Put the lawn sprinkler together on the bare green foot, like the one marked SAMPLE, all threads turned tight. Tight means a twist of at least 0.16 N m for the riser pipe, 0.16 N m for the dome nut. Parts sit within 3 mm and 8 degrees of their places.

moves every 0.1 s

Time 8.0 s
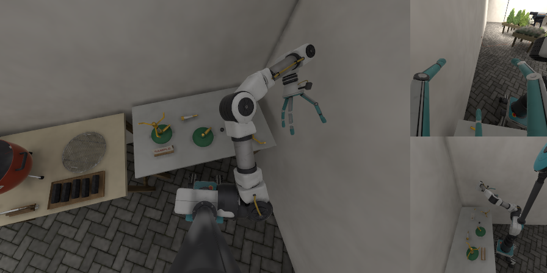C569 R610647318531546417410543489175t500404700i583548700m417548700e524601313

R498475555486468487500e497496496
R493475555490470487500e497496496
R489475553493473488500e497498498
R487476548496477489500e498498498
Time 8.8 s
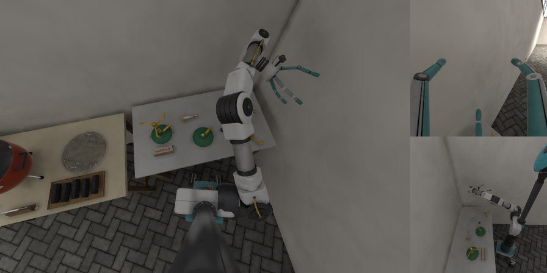C569 R609632351578522441441556442175t500404700i583548700m417548700e521598309

R497496505500497499500e502502502
Re503503503
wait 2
R498498498
R499498499
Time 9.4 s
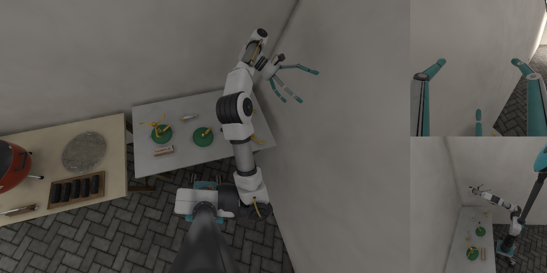C569 R609631352579522443442556441175t500404700i583548700m417548700e521598309

R500496501499498500500
R503492504498496500500
R506487507496494500500
R508481510494492500500
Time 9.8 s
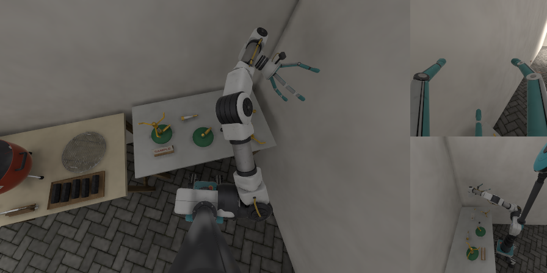C569 R610629353581521445444554438175t500404700i583548700m417548700e521598309

R511476514491489500500
R513471518489487499500
R514464522486484498500
R514458525484483497500
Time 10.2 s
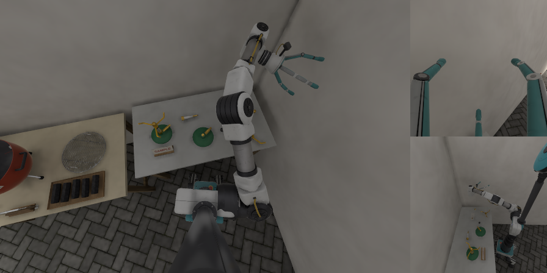C569 R615620360588514455454545424175t500404700i583548700m417548700e521597308

R514451528481481496500
R512445531478480494500
R510438533474480492500e502492494
R506432535471480490500e503491494
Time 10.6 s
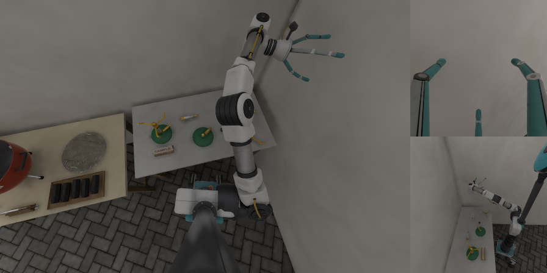C569 R621601373597501475475525406175t500404700i583548700m417548700e520594305

R502426537468481487500e503491493
R496420537466482484500e501491493
R489415537463484480500e501491492
R482412536461486476500e500491492
